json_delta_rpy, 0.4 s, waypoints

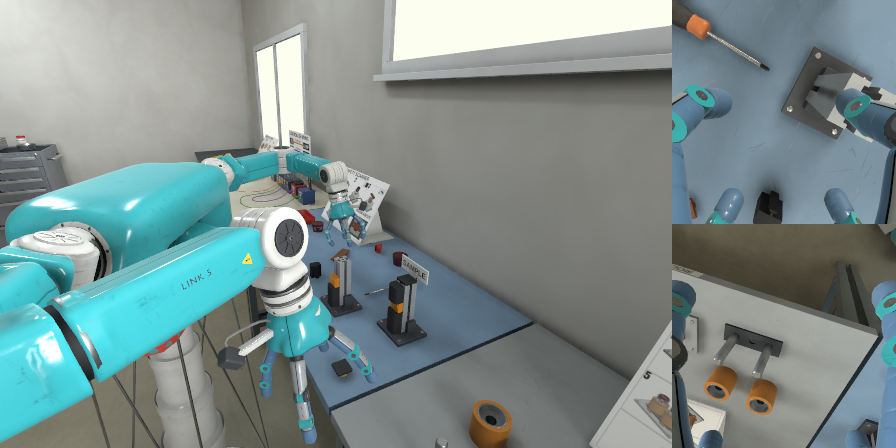R 420 -325 1088, 24 -3 -97, 0 100 -3, 126, tips 0 -73 123, 72 0 123, 0 72 123, -72 0 123. L 435 324 1004, 21 -14 -97, 19 -97 18, 84, tips 0 49 124, 49 0 123, 0 -48 123, -49 0 123. Base. Camera 470 -660 1450, -7 93 -37, 100 7 0

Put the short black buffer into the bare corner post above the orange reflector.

{"right": {"position": {"x": -0.1, "y": -0.2, "z": 0.0}}, "left": {"position": {"x": -97.3, "y": 96.4, "z": -79.9}, "rotation": {"roll": 0.0, "pitch": 0.1, "yaw": -25.2}, "grip": 0.67, "thumb": {"thumb_x": 0.0, "thumb_y": 0.2, "thumb_z": 0.0}, "index": {"index_x": 0.3, "index_y": 0.0, "index_z": 0.0}, "middle": {"middle_x": 0.0, "middle_y": 0.5, "middle_z": 0.0}, "ring": {"ring_x": -0.1, "ring_y": 0.0, "ring_z": 0.0}}, "base": {"forward": 0.1, "left": 0.0, "turn_left": 0.0}}
